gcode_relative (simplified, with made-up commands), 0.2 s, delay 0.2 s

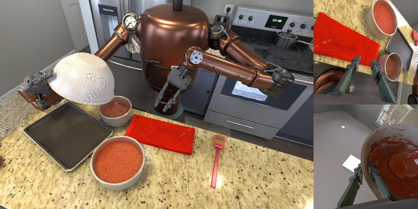R 631 -314 339, 9 80 59, -64 50 -58, 18. L 447 54 136, 44 -36 -83, 2 -91 41, 37. Camera 1029 175 712, -70 -18 -70, -28 96 4

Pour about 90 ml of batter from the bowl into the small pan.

T1 G91 G1 X-9.3 Y8.1 Z13.8 A-2.7 B-3.2 C0.3 S0.5
